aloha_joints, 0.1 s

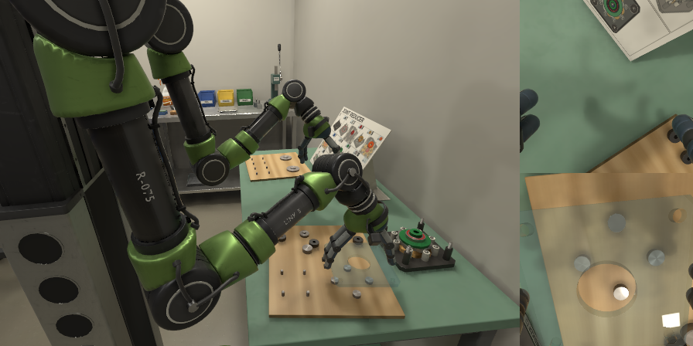R joints -25 -1 113 -22 -78 -147, 482 -82 68, 0 0 -100, -98 18 0, 126, tips 0 -75 146, 12 75 146, -12 75 146. L joints 17 5 123 38 -97 127, 515 280 172, 18 3 -98, 65 -75 10, 111, tips 0 65 146, 12 -64 147, -12 -64 147. Torso joints 691. Base. Camera 191 -540 515, 13 90 -41, 99 -16 -3
[0.297, 0.092, 2.148, 0.655, -1.689, 2.211, 0.88, 0.000, 0.065, 0.146, 0.012, -0.064, 0.147, -0.012, -0.064, 0.147, -0.428, -0.017, 1.975, -0.383, -1.364, -2.569, 1.00, 0.000, -0.075, 0.146, 0.012, 0.075, 0.146, -0.012, 0.075, 0.146, 0.691, 0.000, 0.000, 0.000]

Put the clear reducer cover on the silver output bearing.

[0.297, 0.092, 2.147, 0.655, -1.689, 2.211, 0.89, 0.000, 0.065, 0.146, 0.012, -0.065, 0.147, -0.012, -0.064, 0.147, -0.416, 0.141, 1.878, -0.352, -1.407, -2.632, 0.93, 0.000, -0.059, 0.151, 0.012, 0.064, 0.149, -0.012, 0.062, 0.150, 0.691, 0.000, 0.000, 0.000]
